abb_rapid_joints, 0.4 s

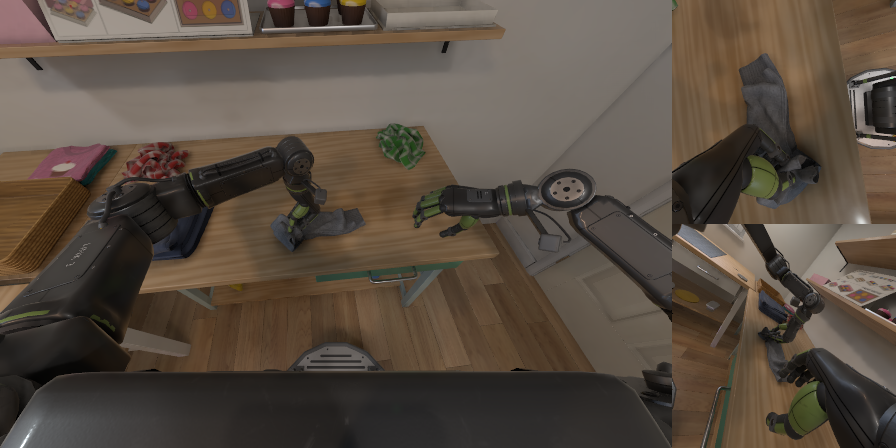R joints 19 69 -20 116 111 -59 -51, 390 -223 993, 9 29 -95, 27 91 31, 52, tips 15 13 124, 21 80 125, 4 81 126, -12 81 122, -28 82 109. L joints 71 24 -81 86 72 -93 6, 449 114 900, -36 53 -77, -45 63 64, 1, tips 15 -35 125, 21 -52 126, 3 -51 126, -12 -48 122, -28 -49 109. Torso joints 461. Base. Head 0 54. Camera 96 -2 1419, 58 0 -81, 0 -100 0
T_ROB_R: MoveAbsJ [18.5,68.9,-19.6,115.7,111.3,-58.7,-50.7], vmax, fine, tool0;
T_ROB_R: g_MoveTo 52.3;
T_ROB_R: Set_thumb [14.8,13.1,124.5];
T_ROB_R: Set_index [21.3,80.2,125.4];
T_ROB_R: Set_middle [3.7,80.6,125.6];
T_ROB_R: Set_ring [-12.4,81.0,121.8];
T_ROB_R: Set_little [-27.8,82.5,109.0];
T_ROB_L: MoveAbsJ [70.9,24.2,-80.7,86.0,72.4,-92.7,5.5], vmax, fine, tool0;
T_ROB_L: g_MoveTo 1.0;
T_ROB_L: Set_thumb [15.0,-35.3,125.0];
T_ROB_L: Set_index [21.3,-51.8,126.1];
T_ROB_L: Set_middle [2.7,-50.8,125.7];
T_ROB_L: Set_ring [-12.4,-47.7,121.5];
T_ROB_L: Set_little [-27.8,-48.9,109.2];
Set_torso [460.7];
Set_base [0.0,0.0,0.0];
Set_head [-0.1,54.4];

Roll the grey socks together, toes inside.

T_ROB_R: MoveAbsJ [18.5,68.9,-19.6,115.7,111.2,-58.7,-50.6], vmax, fine, tool0;
T_ROB_R: g_MoveTo 51.9;
T_ROB_R: Set_thumb [15.5,13.3,124.8];
T_ROB_R: Set_index [21.7,79.9,125.9];
T_ROB_R: Set_middle [3.7,80.8,125.7];
T_ROB_R: Set_ring [-12.1,81.1,121.7];
T_ROB_R: Set_little [-28.0,81.9,109.5];
T_ROB_L: MoveAbsJ [71.1,22.2,-80.9,83.6,72.0,-92.0,3.0], vmax, fine, tool0;
T_ROB_L: g_MoveTo 0.0;
T_ROB_L: Set_thumb [19.9,-71.9,107.1];
T_ROB_L: Set_index [18.6,-29.2,114.8];
T_ROB_L: Set_middle [4.5,-41.1,120.4];
T_ROB_L: Set_ring [-12.2,-47.0,121.2];
T_ROB_L: Set_little [-27.9,-48.8,109.2];
Set_head [0.1,54.3];
